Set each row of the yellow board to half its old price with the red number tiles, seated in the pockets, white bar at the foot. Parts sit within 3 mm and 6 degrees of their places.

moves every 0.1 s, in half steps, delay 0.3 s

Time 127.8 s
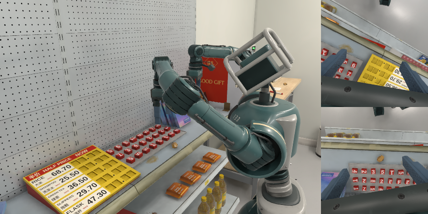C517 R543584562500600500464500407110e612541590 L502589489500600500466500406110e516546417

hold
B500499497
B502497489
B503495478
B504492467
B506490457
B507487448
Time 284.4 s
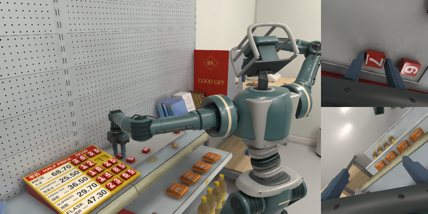C517 R632579611500600500407500462110e700536580 L444658538500600500583500445043e481593474

hold
hold
hold
hold
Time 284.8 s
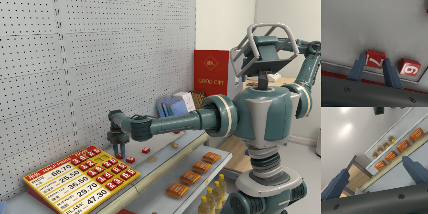C517 R632579611500600500407500462110e700536580 L444657538500600500583500445035e481593474

L499478499500498500500
L500454497500492500500
L498446493499462499500
L495450490497430495500
L495456488498414493500
L495464485498410493500
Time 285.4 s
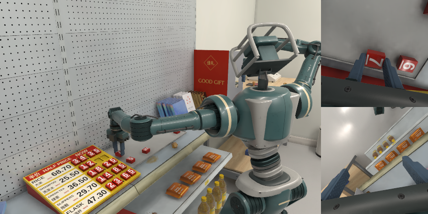C517 R632579611500600500407500462110e699536580 L443651537500600500587500450035e481592473

L490468481498408493500
L490474481498410493500
L489478482500410492500
L486480480501410493500
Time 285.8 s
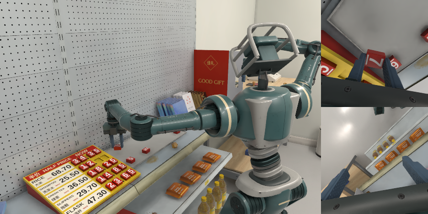C517 R632579611500600500407500462110e699536580 L442642534505600500599495514035e481591472

L486482477504410493500
L486486477505410494500
L485488478505408494500e510498471
L483490477505408494500e511500470
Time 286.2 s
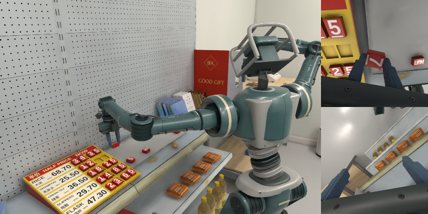C517 R632579611500600500407500462110e699536580 L439637530509599505567490573035e482590469

L482492476505410497500e514500467
L480494471507410498500e515500465
L477496469507410498500
L477500469506412500500
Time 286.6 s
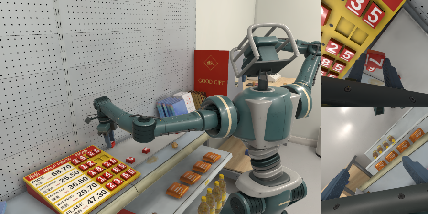C517 R632579611500600500407500462110e699536580 L436634525505599515503485599035e485589463

L478504470506424503500
L481506473506438503500
L485506478503456500500
L489506485503472500500
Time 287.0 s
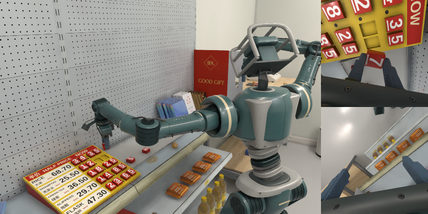C517 R632579611500600500407500462110e699536580 L431634518493598519442480579035e489589456

L494504492501486501500
L499502499500496500500
L500500500
hold
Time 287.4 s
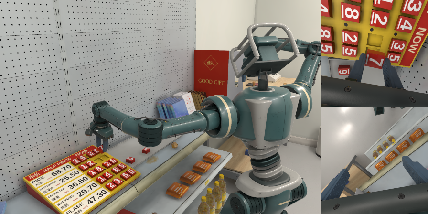C517 R632579611500600500407500462110e699536580 L428635514487597519421478558035e491588453

L499502499
L491516492
L485530487
L485536490
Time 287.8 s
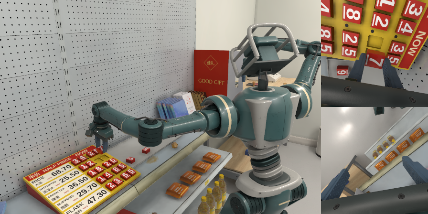C517 R632579611500600500407500462110e699536580 L428635514487597519421478557035e491588453

L487534494499498501500
L493526496
L496518499500500500500
L500510497
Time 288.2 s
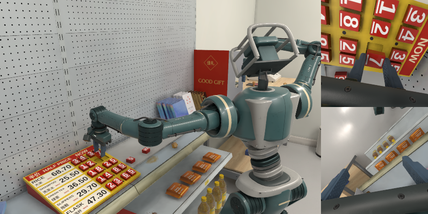C517 R632579611500600500407500462110e699536580 L425642512487597519421478557035e490588454

L500506497
L500506497496500499500
L499508501491498498500
L497508503489498498500
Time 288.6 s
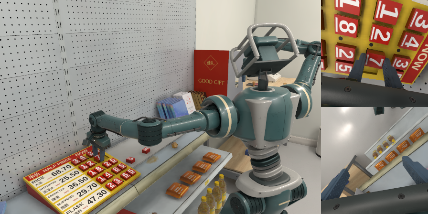C517 R632579611500600500407500462110e699536580 L424645511487597518421478557035e490588454

L497506503490498499500
L499504501493500499500
L500500500497500500500
L500500500
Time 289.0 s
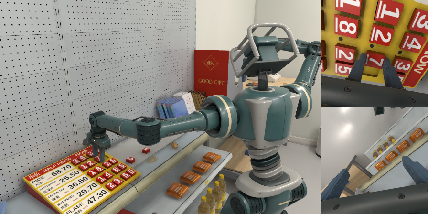C517 R632579611500600500407500462110e699536580 L424647511488599512420483557035e488588457

hold
L500500500500500500515
hold
hold
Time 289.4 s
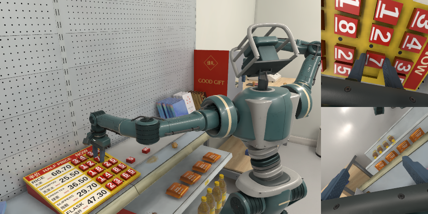C517 R632579611500600500407500462110e699536580 L424647511488599510420484558035e488588458

hold
hold
hold
L506480500
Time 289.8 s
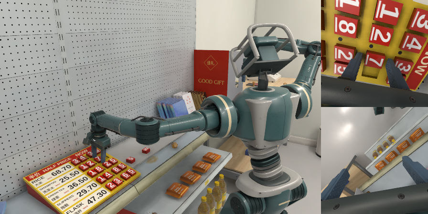C517 R632579611500600500407500462110e699536580 L424647511488599510420484558050e488588458

L517462505500504500500
L547462528499524499500e502506491
L575476554496548496500
L589492569493568496500
L593506573491580495500
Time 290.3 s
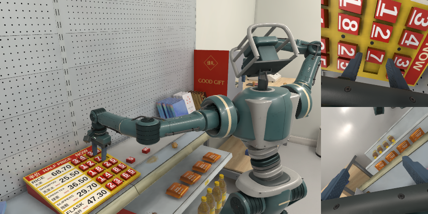C517 R632579611500600500407500462110e699536580 L427642512488599510422485561050e489589456

L589514571491584495500
L586518569490584496500
L585520567490584499500
L585522567492582500500
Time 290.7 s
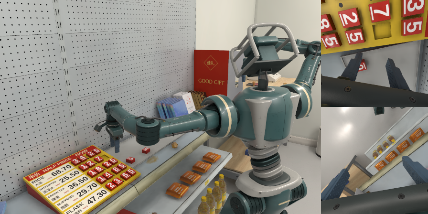C517 R632579611500600500407500462110e699536580 L447641528497600508464491593050e487589460

L582524565493574502500
L574524561493560502500
L555520546496540502500
L536514529499522501500
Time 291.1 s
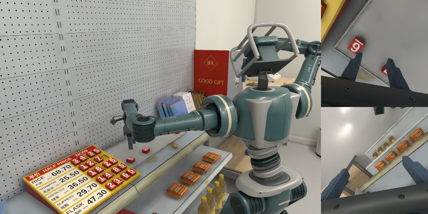C517 R632579611500600500407500462110e699536580 L465645543500600502526498596050e482591470

L518506513500510500500
hold
hold
L501516501501498499500
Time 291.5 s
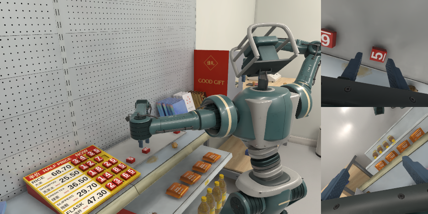C517 R632579611500600500407500462110e699536580 L476649551499600499551502586050e480593477

L504532504503498497500
L504538504
L501532501501498499493
L500520500
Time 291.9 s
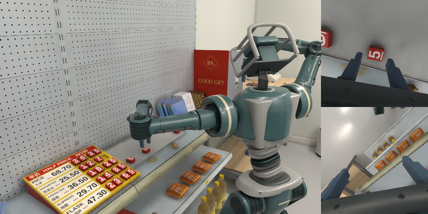C517 R632579611500600500407500462110e699536580 L477652552500600499551501586050e480593477

L500510500
hold
hold
L500500500500500500482
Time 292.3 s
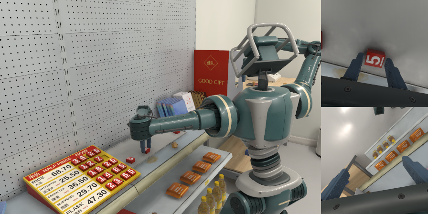C517 R632579611500600500407500462110e699536580 L477657552501600500551499586043e480594478

hold
hold
hold
hold
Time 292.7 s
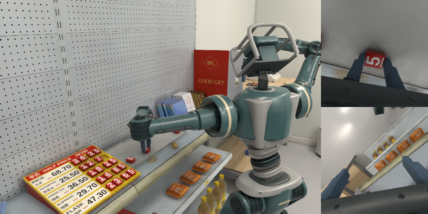C517 R632579611500600500407500462110e699536580 L477658552501600500551499586035e480594478

hold
L496478496500502500500
L485454487499508501500
L455444463495534503500
L426442439492562506500
L417448431491582508500
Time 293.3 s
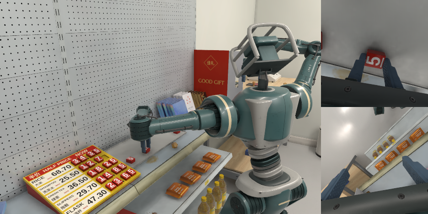C517 R632579611500600500407500462110e699536580 L476654551501600500552500586035e480593476

L417458431489590509500
L418464435489594512500
L420468439492594515500e516496458
L419474438495592514500e519500455
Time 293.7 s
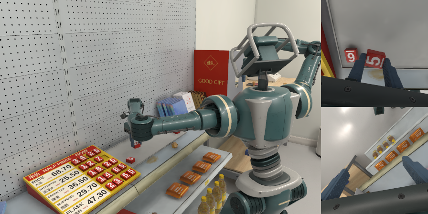C517 R632579611500600500407500462110e699536580 L461643539495600495586506550035e483590468

L419478438497590516500
L422486441498578514500
L432494447499562510500
L448498462500542506500
